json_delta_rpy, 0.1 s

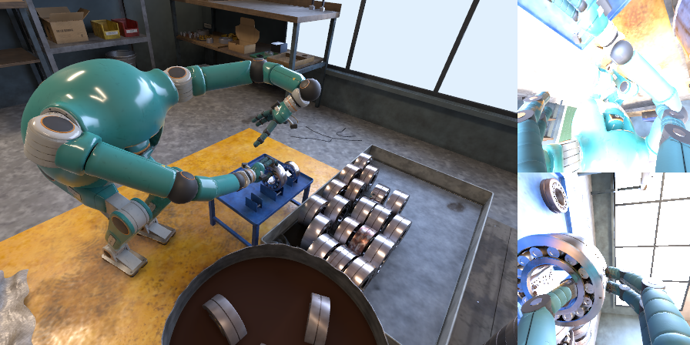R 512 393 413, 31 94 -14, 4 14 99, 28, tips 0 -36 146, 12 9 142, -12 8 143. L 483 249 640, -65 -31 -70, 44 -90 0, 126, tips 0 82 141, 12 -81 143, -12 -81 143. Base. Camera 842 -551 1114, -31 74 -60, 90 42 5

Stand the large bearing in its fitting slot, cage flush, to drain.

{"right": {"position": {"x": -0.1, "y": 0.0, "z": -6.9}, "rotation": {"roll": 0.1, "pitch": -0.1, "yaw": 0.1}, "grip": 0.10}}
